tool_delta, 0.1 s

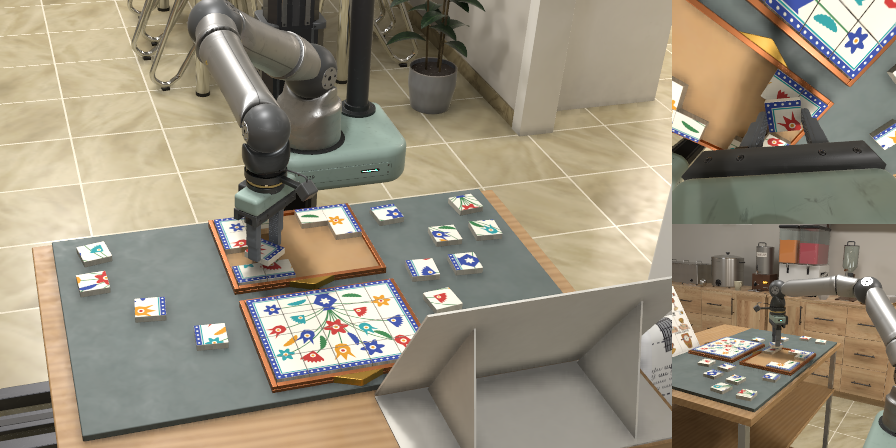R -75 1003 1496, 0 100 0, -54 0 -84, 48. Base. Camera 1069, 2 54 84, 100 -5 0

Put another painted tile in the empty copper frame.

R545458500500500530490
